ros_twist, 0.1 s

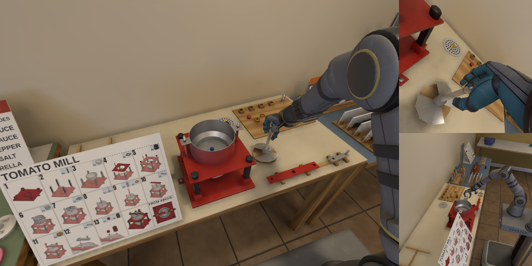R 535 -138 903, 0 0 -100, 100 -7 0, 28, tips 12 19 104, 18 60 106, 4 59 105. Base. Camera 107 242 1409, 71 -17 -68, -29 -95 -6

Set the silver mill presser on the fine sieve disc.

twist: {linear: {x: -0.001, y: -0.001, z: -0.005}, angular: {x: 0.00, y: 0.00, z: 0.00}}
gripper: {position: 0.028}
thumb: {thumb_x: 0.000, thumb_y: 0.000, thumb_z: 0.000}
index: {index_x: 0.000, index_y: 0.000, index_z: 0.000}
middle: {middle_x: 0.000, middle_y: 0.000, middle_z: 0.000}
cmd_vel: {linear: {x: 0.000, y: 0.000}, angular: {z: 0.00}}
